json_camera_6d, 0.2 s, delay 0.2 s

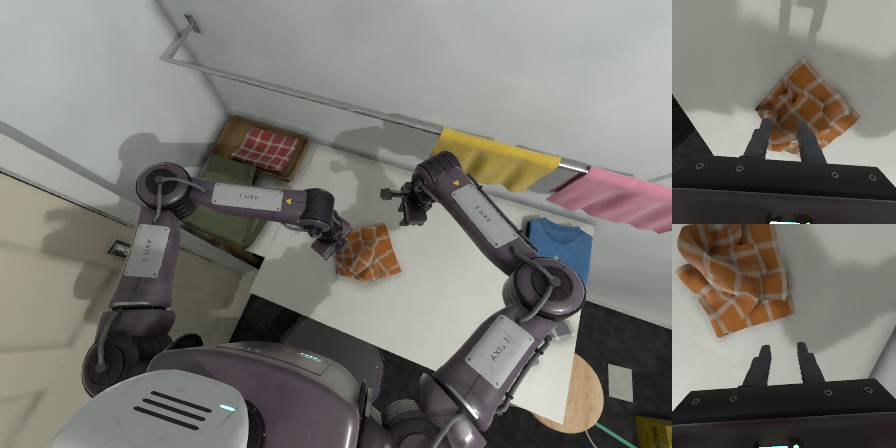R 199 -24 899, -8 32 95, -4 -95 31, 33. L 6 69 889, 17 34 93, 65 -74 15, 33. Base. Camera 988, -9 -32 -94
{"right": {"position": [0.199, -0.024, 0.899], "rotation": [-0.996, 0.015, -0.092, -0.043, -0.949, 0.312], "gripper": 0.033}, "left": {"position": [0.006, 0.069, 0.889], "rotation": [-0.740, -0.578, 0.343, 0.651, -0.744, 0.152], "gripper": 0.033}, "base": [0.000, 0.000, 0.000]}

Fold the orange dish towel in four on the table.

{"right": {"position": [0.178, -0.030, 0.911], "rotation": [-0.992, 0.064, -0.104, -0.094, -0.942, 0.323], "gripper": 0.033}, "left": {"position": [-0.009, 0.057, 0.896], "rotation": [-0.896, -0.329, 0.299, 0.402, -0.886, 0.231], "gripper": 0.033}, "base": [0.000, 0.000, 0.000]}
